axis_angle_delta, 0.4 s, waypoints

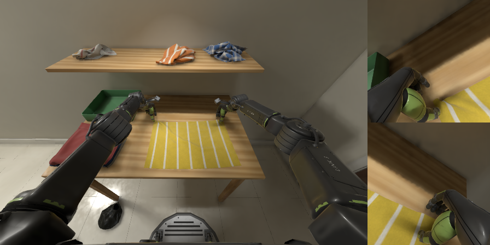R 690 -235 38, -9 15 -98, 100 0 -9, 50, tips 15 14 124, 21 79 125, 4 79 126, -12 79 122, -27 82 110. L 711 197 30, -14 -15 -98, -99 1 14, 33, tips 15 -14 125, 15 -80 125, 6 -44 75, -10 -40 66, -21 -39 60. Base. Head 0 46. Camera 106 -1 603, 69 0 -72, 0 -100 0

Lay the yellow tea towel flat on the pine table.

right position: -1.6 0.3 4.8; rotation: -0.68 -0.52 0.52 12.7; gripper: 5.0; thumb: 0.0 0.0 0.0; index: 0.0 0.0 0.0; middle: 0.0 0.0 0.0; ring: -0.1 0.0 0.0; little: 0.0 0.0 0.0
left position: -1.7 -0.1 5.0; rotation: 0.62 -0.64 -0.44 14.1; gripper: 3.3; thumb: 0.0 0.0 -0.1; index: 0.0 0.0 0.0; middle: 0.0 0.0 0.0; ring: 0.0 0.0 0.0; little: 0.0 0.0 0.0
base: 0.0 0.0 0.0
